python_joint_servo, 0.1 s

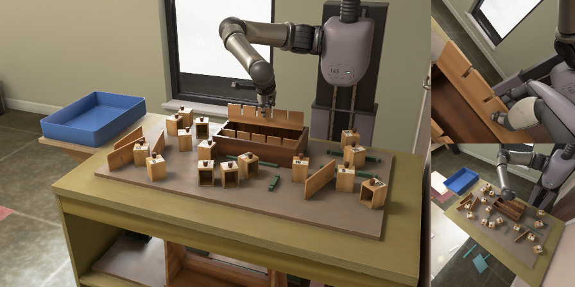R joints 113 51 60 101 -53 -106 -138, 377 -202 140, -3 -1 -100, -100 -5 3, 0, tips 12 31 104, 19 44 105, 3 43 105, -9 36 47. Torso joints 764. Base. Camera 1661 190 721, -81 -36 -46, -39 92 -3
arm.servo_j([1.967, 0.897, 1.051, 1.766, -0.926, -1.843, -2.400])
arm.gripper.move(0.000)
arm.move_thumb(0.012, 0.031, 0.104)
arm.move_index(0.019, 0.044, 0.105)
arm.move_middle(0.003, 0.043, 0.105)
arm.move_ring(-0.009, 0.036, 0.047)
torso.move(0.764)
base.move(0.000, 0.000, 0.000)

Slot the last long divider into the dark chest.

arm.servo_j([1.952, 0.870, 1.044, 1.746, -0.928, -1.855, -2.411])
arm.move_thumb(0.013, 0.044, 0.100)
arm.move_index(0.018, 0.038, 0.103)
arm.move_middle(0.005, 0.036, 0.101)
